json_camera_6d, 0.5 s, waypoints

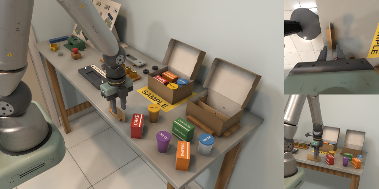R -89 53 884, 0 81 59, 78 -37 50, 30. Base. Camera 610, 0 -81 -59
{"arm": {"position": [-0.089, 0.053, 0.884], "rotation": [-0.622, -0.459, 0.635, 0.783, -0.369, 0.501], "gripper": 0.030}, "base": [0.000, 0.000, 0.000]}

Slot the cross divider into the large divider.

{"arm": {"position": [-0.089, 0.065, 0.892], "rotation": [-0.622, -0.458, 0.635, 0.783, -0.370, 0.500], "gripper": 0.000}, "base": [0.000, 0.000, 0.000]}
